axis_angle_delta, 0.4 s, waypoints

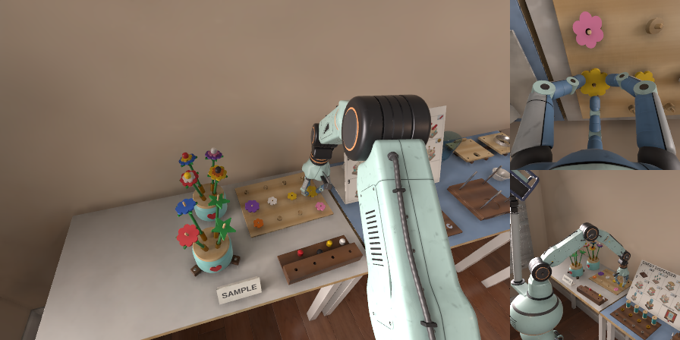R 549 -178 835, 0 0 -100, 54 84 0, 37, tips 0 -25 146, 23 13 146, -23 13 146. Base. Head -16 46. Camera 50 188 1533, 67 -19 -72, -28 -96 0

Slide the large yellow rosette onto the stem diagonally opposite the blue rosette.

position: -1.2 1.2 3.2; rotation: 0.43 -0.68 0.60 0.8; gripper: 2.2; thumb: 0.0 0.9 -0.3; index: -1.3 -0.7 -0.5; middle: 1.4 -0.8 -0.6
base: 0.0 0.0 0.0
head: 0.0 -0.1
